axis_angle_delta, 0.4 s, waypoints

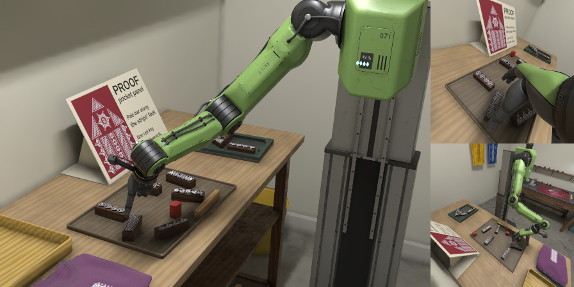R 369 -535 105, 7 -27 -96, -95 -32 2, 96, tips 15 -12 123, 24 105 124, 6 106 125, -10 40 66. Base. Camera 1550 201 854, -85 -36 -39, -40 91 3

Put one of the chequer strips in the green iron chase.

position: -0.5 -0.2 -1.3; rotation: 0.62 0.52 -0.59 1.3; thumb: -0.1 0.0 0.0; middle: 0.0 -0.1 0.0; ring: 0.0 0.0 0.0
base: 0.0 0.0 0.0
